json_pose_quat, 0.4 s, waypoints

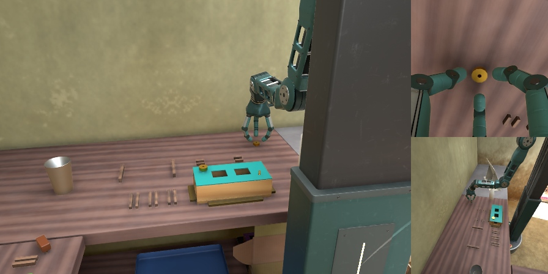R 498 23 41, 0 1 -100, -98 20 0, 43, tips 0 -30 153, 26 15 152, -26 15 153. Base. Camera -621 358 534, 91 -11 -39, -13 -99 -3
{"arm": {"position": [0.498, 0.023, 0.041], "rotation": [0.002, -0.634, 0.773, 0.002], "gripper": 0.043, "thumb": [0.000, -0.030, 0.153], "index": [0.026, 0.015, 0.152], "middle": [-0.026, 0.015, 0.153]}, "base": [0.000, 0.000, 0.000]}

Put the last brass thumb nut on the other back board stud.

{"arm": {"position": [0.498, 0.024, 0.018], "gripper": 0.033, "thumb": [0.000, -0.025, 0.153], "index": [0.022, 0.012, 0.152], "middle": [-0.021, 0.012, 0.153]}}
